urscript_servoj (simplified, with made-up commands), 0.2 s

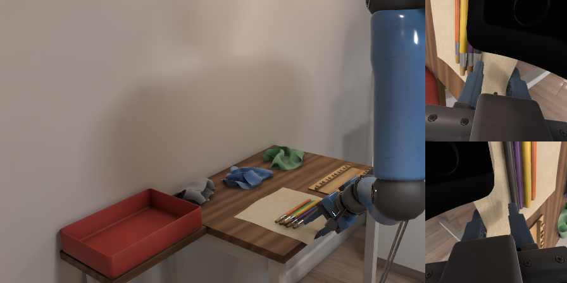R joints -57 -21 96 -45 -56 -14, 347 -47 12, 70 0 -71, 71 2 70, 35. L joints -53 -25 98 -45 -53 -14, 341 76 11, 70 0 -71, -71 -2 -70, 36. Torso joints 738. Base. Camera -336 1121 702, 67 -66 -33, -71 -70 -5
right: servoj([-0.9907, -0.3654, 1.6722, -0.7860, -0.9829, -0.2517])
right: rq_move(159)
left: servoj([-0.9279, -0.4347, 1.7132, -0.7863, -0.9177, -0.2415])
left: rq_move(158)
set_torso([0.738])
set_base([0.000, 0.000, 0.0000])

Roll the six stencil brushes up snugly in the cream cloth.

right: servoj([-0.9990, -0.3707, 1.6889, -0.7832, -0.9960, -0.2540])
right: rq_move(168)
left: servoj([-0.9384, -0.4415, 1.7309, -0.7901, -0.9339, -0.2411])
left: rq_move(167)
